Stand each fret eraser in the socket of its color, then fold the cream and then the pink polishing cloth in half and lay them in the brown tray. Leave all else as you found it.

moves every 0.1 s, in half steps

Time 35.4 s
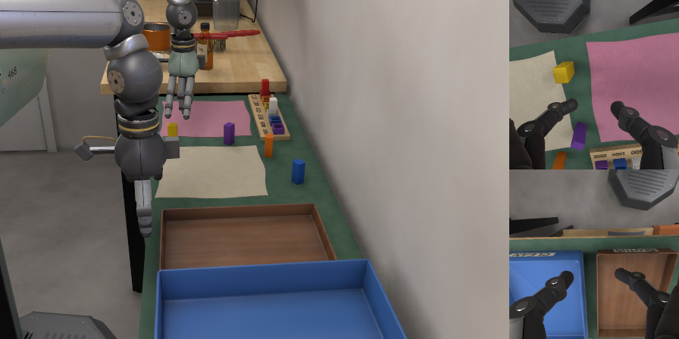C529 R459623442500600500483500599052t500465645i523603629m500534647r477603629e402535398 L458640593501600501508499600041t500530645i523398629m500471647r477398629e423549656

L439506430497460503500
L457504452499472502500
L475502474498484501500
hold
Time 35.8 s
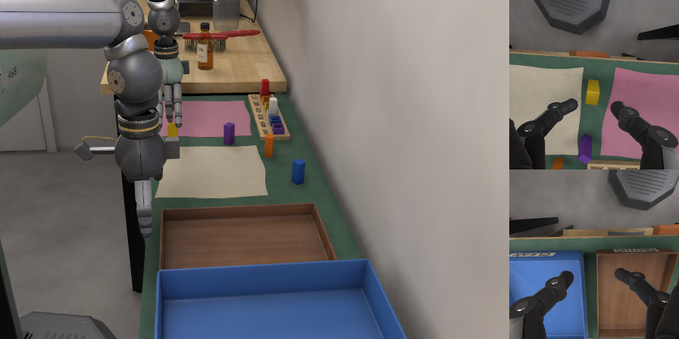C529 R459623442500600500483500599052t500465645i523603629m500534647r477603629e402535398 L450640584501600501490500599041t500530645i523398629m500471647r477398629e429546651

hold
L498498501
L498500501t500498500m500502500
L501518498501508502500t500495500m500505500
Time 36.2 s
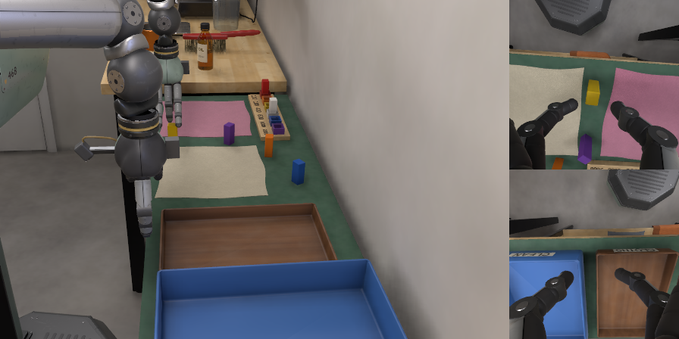C529 R459623442500600500483500599052t500465645i523603629m500534647r477603629e402535398 L450641585500600500491500600040t500530645i523398629m500472647r477398629e429546651

L505538494501516502500t500495500m500505500
L505546496500514500500t500494500m500505500
L502544499t500495500m500505500
L498528501t500495500m500505500
